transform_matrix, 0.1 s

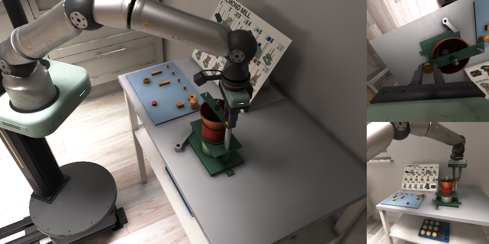R 715 21 204, 0 0 -100, -51 86 0, 25. Camera 821 -591 806, -26 66 -71, 93 36 -1
matrix: -0.858 -0.514 -0.001 0.715 -0.514 0.858 0.002 0.021 -0.001 0.003 -1.000 0.204; gripper: 0.025

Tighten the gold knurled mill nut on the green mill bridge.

matrix: -0.998 -0.060 0.000 0.715 -0.060 0.998 0.003 0.021 -0.001 0.003 -1.000 0.204; gripper: 0.000
